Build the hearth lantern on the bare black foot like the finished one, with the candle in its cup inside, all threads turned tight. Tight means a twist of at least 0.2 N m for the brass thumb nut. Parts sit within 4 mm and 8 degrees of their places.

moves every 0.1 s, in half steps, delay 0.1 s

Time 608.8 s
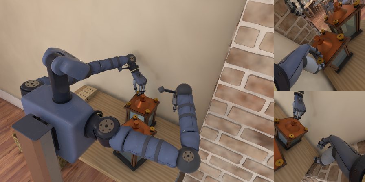C538 R563700480501600505518495598037t515521625i523572625m506573625r490540566l479539559e557677377 L516732547504600496434506575017t517470624i524437625m506438625r490458556l478458551e432687533

Lt498490497i499505498m500505498
L502500501502498501500t500498500i500501500m500501500r500501500
L502500501502488501500t500501500i500499500m500499500e479496515
L500500503502464501500t500502500i500497500m500497500
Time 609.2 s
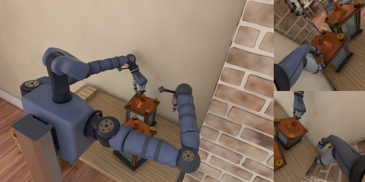C538 R563700479501600505518495598037t515521625i523572625m506573625r490540566l479539559e557677377 L516732547504600496433506574019t517471624i524436625m505437625r490458556l478458551e432687534

L499500502499442502500t500503500i500496500m500496500
L498500499499428502500t499505500i500495500m500493500r500500502l500501501e417486541
L497500498500422500500r500500504l500501503
L498500496501422498500t499503500m501496500r500501507l501503504
